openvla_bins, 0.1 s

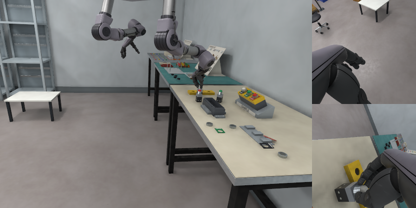R 282 -116 1364, 29 82 49, -49 -31 82, 14, tips 15 31 124, 22 59 125, 5 61 125, -11 40 59, -27 38 54. L -188 -382 1604, 30 80 53, 94 -15 -30, 96, tips 15 12 123, 26 -105 124, 5 -106 125, -16 -106 122, -40 -102 103. Base. Camera 1211, 4 -94 -34

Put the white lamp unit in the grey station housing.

129 120 121 128 127 128 0 128 128 128 128 128 128 128 127 128 128 128 128 128 128 127 128 128 128 128 128 128 255 128 128 128 128 128 128 128 128 128 128 128 128 128 128 128 128 128 128
